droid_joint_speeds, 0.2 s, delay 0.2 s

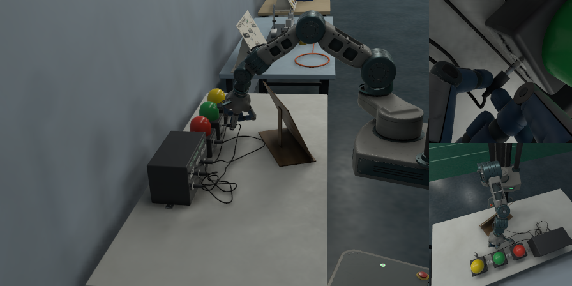R joints 50 -67 50 83 20 29 70, 700 -80 56, 35 -21 -91, 34 -88 33, 4, tips 0 -25 157, -24 0 99, 0 -2 146, -21 0 125. Torso joints 589. Base. Camera -118 1488 833, 45 -78 -44, -88 -48 -6

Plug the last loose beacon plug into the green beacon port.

[0.00, 0.00, 0.01, 0.00, -0.02, -0.05, 0.02, 1.00, 0.000, 0.000, 0.000, 0.000, 0.000, 0.000, 0.000, 0.000, 0.000, 0.000, 0.000, 0.000, 0.000, 0.000, 0.000, 0.00]
